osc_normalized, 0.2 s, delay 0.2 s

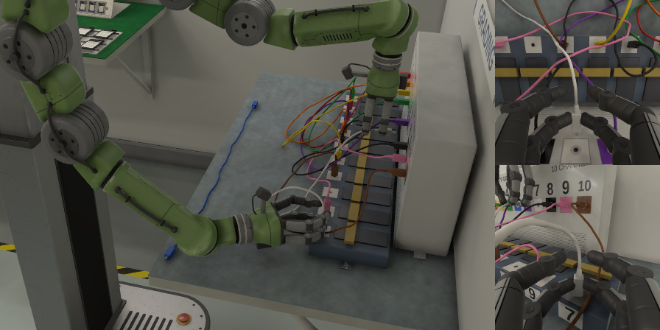R 537 -74 71, 87 49 0, 49 -87 6, 23, tips 19 -20 146, 18 19 147, -18 12 145, -18 -10 145. L 620 164 167, -1 0 -100, 2 100 0, 22, tips 19 19 146, 18 -19 146, -18 -12 146, -18 10 145. Base. Camera 610 -1024 816, -20 81 -55, 97 25 2

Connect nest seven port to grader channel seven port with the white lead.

[0.000, 0.000, 0.000, 0.000, 0.000, 0.000, 0.56, 0.000, -0.006, 0.000, 0.000, 0.009, 0.000, 0.000, 0.301, 0.175, 0.000, -0.316, 0.176, 0.064, -0.001, 0.003, 0.003, 0.013, -0.007, 0.64, 0.000, 0.000, 0.000, 0.000, 0.000, 0.000, 0.000, 0.000, 0.000, 0.000, 0.000, 0.000, 0.000, 0.000, 0.000]
